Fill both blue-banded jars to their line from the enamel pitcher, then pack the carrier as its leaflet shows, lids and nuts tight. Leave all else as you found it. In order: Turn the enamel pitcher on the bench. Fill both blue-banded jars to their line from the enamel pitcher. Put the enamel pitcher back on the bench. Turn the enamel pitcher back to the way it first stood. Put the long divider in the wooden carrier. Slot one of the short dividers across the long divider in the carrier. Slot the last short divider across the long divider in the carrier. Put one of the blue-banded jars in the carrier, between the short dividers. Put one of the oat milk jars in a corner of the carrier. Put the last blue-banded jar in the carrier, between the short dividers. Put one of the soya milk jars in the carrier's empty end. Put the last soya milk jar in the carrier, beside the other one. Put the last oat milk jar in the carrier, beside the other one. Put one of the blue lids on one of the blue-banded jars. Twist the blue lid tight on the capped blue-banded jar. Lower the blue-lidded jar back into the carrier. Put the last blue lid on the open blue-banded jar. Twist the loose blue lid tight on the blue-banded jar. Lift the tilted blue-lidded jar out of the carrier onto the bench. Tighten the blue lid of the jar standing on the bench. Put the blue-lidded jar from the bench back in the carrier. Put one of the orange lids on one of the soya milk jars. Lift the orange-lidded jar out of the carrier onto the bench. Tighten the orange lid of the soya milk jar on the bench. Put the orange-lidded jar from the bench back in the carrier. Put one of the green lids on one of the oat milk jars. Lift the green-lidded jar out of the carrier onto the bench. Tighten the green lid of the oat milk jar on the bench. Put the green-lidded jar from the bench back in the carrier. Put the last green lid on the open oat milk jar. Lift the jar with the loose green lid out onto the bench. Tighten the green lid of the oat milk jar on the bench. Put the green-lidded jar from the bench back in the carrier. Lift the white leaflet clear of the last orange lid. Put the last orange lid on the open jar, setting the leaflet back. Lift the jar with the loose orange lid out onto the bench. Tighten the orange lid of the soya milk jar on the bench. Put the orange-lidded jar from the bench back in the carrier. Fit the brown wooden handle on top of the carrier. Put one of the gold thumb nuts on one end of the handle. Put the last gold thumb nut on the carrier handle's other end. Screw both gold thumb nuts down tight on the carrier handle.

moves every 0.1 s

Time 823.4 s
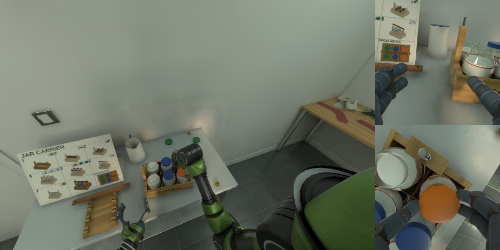C540 R494667352506600506576500435049t500468644i512534646m488534646e540659275 L438677310471512595595499530086t500552645i512449647m488449647e458644172 E480541

R500460500 L511509445492495498500
R500450499 L509506459494497498500
R500444499 L504503477
R499442499 L502502489
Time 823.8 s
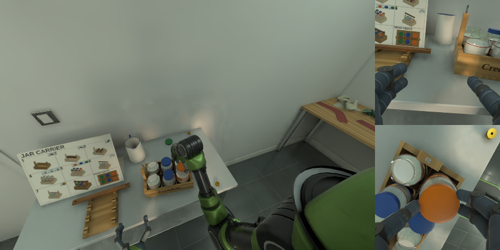C540 R494652352506600507574500433049t500468644i512534646m488534646e535657284 L441680294467521592594500534086t500552645i512449647m488449647e454634158 E480541

R499443499500499500500
R495447497501495500500
R481457490504484501500
R466468482506472501500
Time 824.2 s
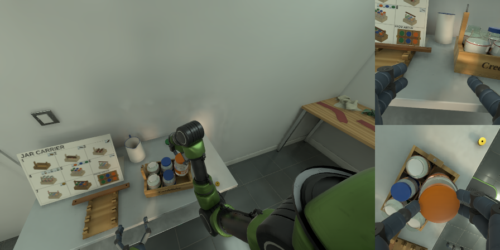C541 R492635351505599509578502438049t500468644i512534646m488534646e527651295 L442680293467521592594500534086t500552645i512449647m488449647e453634157 E480541

R454481473505464502500
R450490468502462503500
R449497465500463504500
R451501463498463505500
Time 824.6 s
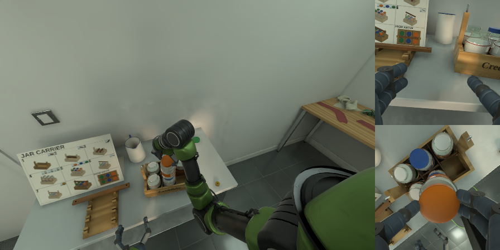C540 R475630342498599514597506476049t500468644i512534646m488534646e522650295 L442680293467521592594500534086t500552645i512449647m488449647e454634158 E480541

R453504461497463505500
R454508460497463504500
R456515461497465503500
R457523463498466502500
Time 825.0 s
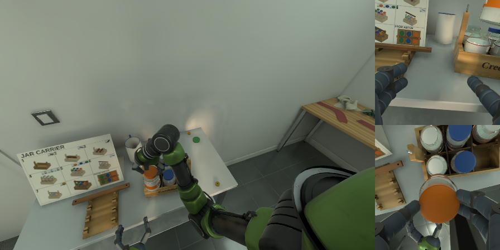C541 R459633329489599509598509519048t500468644i512534646m488534646e518650292 L442680293467521592594500534086t500552645i512449647m488449647e453634157 E480541

R460532466499467500500
R463538470501468498500
R466544473502468497500
R468546475503468496500
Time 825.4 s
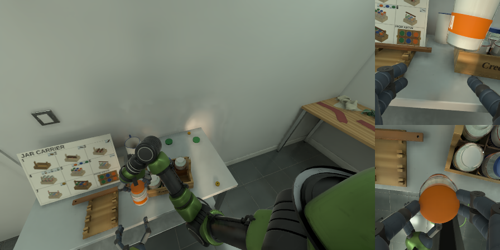C540 R445646318489599505584507554048t500468644i512534646m488534646e516651287 L442680293467521592594500534086t500552645i512449647m488449647e454634158 E480541

R470547477503469495500
R474544480503472496500
R483540486502481497500
R492533493501490499500
